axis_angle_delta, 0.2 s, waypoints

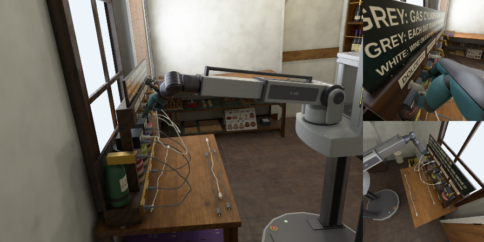R 884 92 433, 61 4 -79, 7 -100 1, 18, tips 17 22 121, 15 74 123, 6 37 84, -8 30 75, -18 31 67. Base. Camera 710 1225 798, 1 -94 -34, -100 2 -8

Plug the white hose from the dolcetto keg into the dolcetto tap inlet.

position: -0.4 0.0 0.0; gripper: 1.7; thumb: -0.1 0.1 0.0; index: 0.0 -0.2 0.0; middle: 0.0 0.0 0.0; ring: -0.1 0.2 0.2; little: 0.0 0.1 0.2
